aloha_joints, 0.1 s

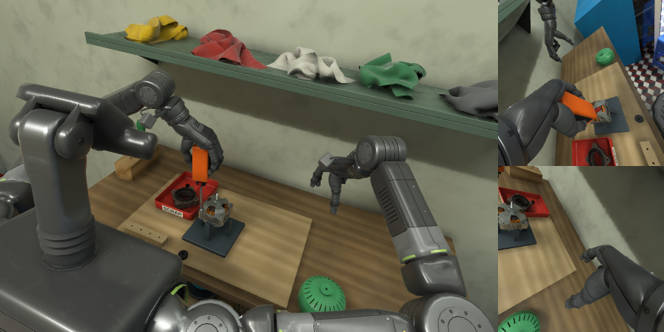R joints 119 69 -84 98 103 -77 -3, 498 -323 255, 0 0 -100, 82 57 0, 91, tips 15 -6 124, 23 100 126, 6 100 125, -10 41 66, -22 39 60. L joints 104 28 -60 106 99 -83 7, 414 -2 279, 5 0 -100, -26 97 -1, 36, tips 5 -23 123, 21 -74 125, 5 -74 126, -12 -73 122, -28 -72 109. Torso joints 201. Base. Camera -126 -300 711, 79 24 -56, 36 -93 11
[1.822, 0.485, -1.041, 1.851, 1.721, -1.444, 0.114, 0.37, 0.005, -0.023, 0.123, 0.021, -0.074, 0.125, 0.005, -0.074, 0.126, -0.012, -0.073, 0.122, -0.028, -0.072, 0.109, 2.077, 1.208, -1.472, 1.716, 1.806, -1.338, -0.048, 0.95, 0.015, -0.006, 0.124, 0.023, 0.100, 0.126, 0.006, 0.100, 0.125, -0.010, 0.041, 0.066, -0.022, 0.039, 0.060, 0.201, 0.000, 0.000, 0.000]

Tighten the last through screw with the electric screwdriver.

[1.820, 0.485, -1.043, 1.853, 1.718, -1.442, 0.115, 0.22, 0.012, -0.062, 0.108, 0.020, -0.055, 0.120, 0.005, -0.059, 0.121, -0.012, -0.067, 0.121, -0.028, -0.071, 0.109, 2.077, 1.208, -1.472, 1.716, 1.806, -1.338, -0.048, 0.95, 0.015, -0.006, 0.124, 0.023, 0.099, 0.126, 0.006, 0.100, 0.125, -0.010, 0.041, 0.066, -0.021, 0.039, 0.060, 0.201, 0.000, 0.000, 0.000]
